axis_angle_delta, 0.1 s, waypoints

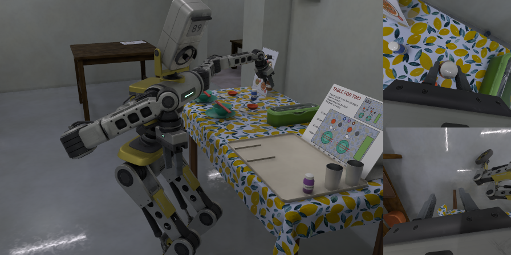R 270 -399 202, 8 -5 -100, -84 53 -9, 56. L 210 830 150, 27 42 -87, 85 -52 1, 37. Base. Camera 758 -1217 714, -43 82 -37, 89 46 -1

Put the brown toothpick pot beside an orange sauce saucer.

right position: 0.0 0.0 0.0
left position: -0.6 1.2 -5.0; rotation: 0.82 0.37 0.44 0.5; gripper: 2.7
base: 0.0 0.0 0.0
